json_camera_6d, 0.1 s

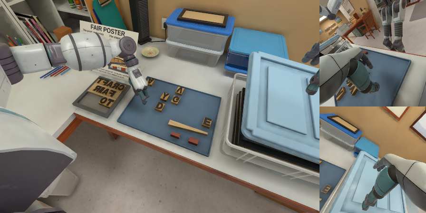R 421 -96 406, 0 60 80, 50 -69 52, 119, tips 21 -14 152, 30 130 154, 6 130 155. L -103 -49 781, 3 63 77, -57 -62 53, 37, tips 21 -19 153, 22 -97 155, 9 -54 93. Camera 1465, 0 -60 -80
{"right": {"position": [0.421, -0.096, 0.406], "rotation": [-0.867, -0.398, 0.299, 0.498, -0.691, 0.524], "gripper": 0.119, "thumb": [0.021, -0.014, 0.152], "index": [0.030, 0.130, 0.154], "middle": [0.006, 0.130, 0.155]}, "left": {"position": [-0.103, -0.049, 0.781], "rotation": [-0.818, 0.460, -0.346, -0.575, -0.623, 0.530], "gripper": 0.037, "thumb": [0.021, -0.019, 0.153], "index": [0.022, -0.097, 0.155], "middle": [0.009, -0.054, 0.093]}}

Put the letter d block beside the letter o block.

{"right": {"position": [0.421, -0.095, 0.406], "rotation": [-0.867, -0.399, 0.297, 0.498, -0.691, 0.524], "gripper": 0.119, "thumb": [0.021, -0.014, 0.152], "index": [0.030, 0.130, 0.154], "middle": [0.006, 0.130, 0.155]}, "left": {"position": [-0.064, -0.045, 0.779], "rotation": [-0.973, 0.179, -0.148, -0.232, -0.744, 0.627], "gripper": 0.037, "thumb": [0.021, -0.019, 0.153], "index": [0.021, -0.097, 0.155], "middle": [0.009, -0.054, 0.093]}}
